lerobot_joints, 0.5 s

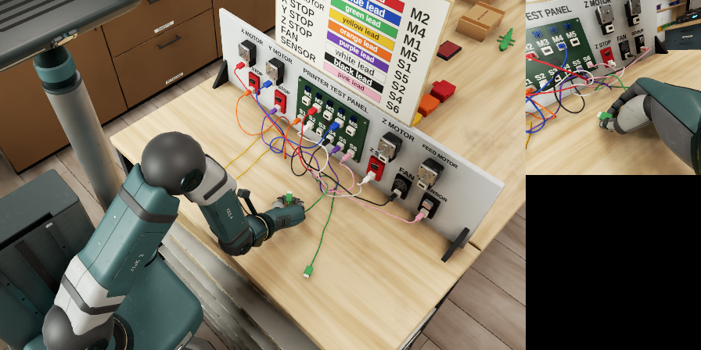R joints -90 40 130 -54 69, 28 558 11, -56 63 -54, 75 66 0, 5, tips 18 30 126, 16 57 125, 7 44 67. Torso joints 612. Base. Camera 496 30 1009, -45 42 -78, 69 73 -1
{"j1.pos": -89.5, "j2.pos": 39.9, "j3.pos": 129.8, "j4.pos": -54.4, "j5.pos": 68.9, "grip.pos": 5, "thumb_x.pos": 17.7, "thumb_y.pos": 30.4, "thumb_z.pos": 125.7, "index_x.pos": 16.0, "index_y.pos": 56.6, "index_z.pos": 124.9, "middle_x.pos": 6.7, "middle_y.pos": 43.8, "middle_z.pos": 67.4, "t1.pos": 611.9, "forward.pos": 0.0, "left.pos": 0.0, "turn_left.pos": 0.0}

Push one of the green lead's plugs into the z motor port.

{"j1.pos": -89.0, "j2.pos": 46.0, "j3.pos": 129.0, "j4.pos": -66.5, "j5.pos": 75.3, "grip.pos": 0, "thumb_x.pos": 15.2, "thumb_y.pos": 38.9, "thumb_z.pos": 123.6, "index_x.pos": 16.1, "index_y.pos": 53.3, "index_z.pos": 123.6, "middle_x.pos": 6.6, "middle_y.pos": 43.7, "middle_z.pos": 67.1, "t1.pos": 611.6, "forward.pos": 0.2, "left.pos": 0.0, "turn_left.pos": 0.0}
